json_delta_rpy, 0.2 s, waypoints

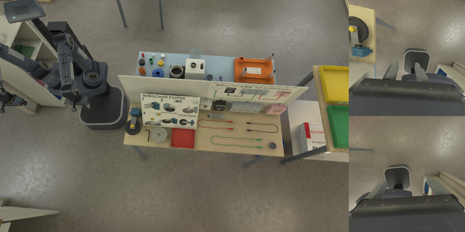R 391 -211 282, 0 1 -100, 0 -100 -1, 110. L 392 209 282, 0 0 -100, 0 -100 0, 44. Base. Camera 969 824 1570, -36 0 -93, 2 100 -1

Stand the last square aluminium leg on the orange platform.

{"right": {"position": {"x": -1.2, "y": 0.9, "z": 0.6}, "rotation": {"roll": -0.1, "pitch": -0.1, "yaw": 0.0}}, "left": {"position": {"x": -1.1, "y": 0.9, "z": 0.2}}, "base": {"forward": 58.9, "left": -4.4, "turn_left": 1.2}}
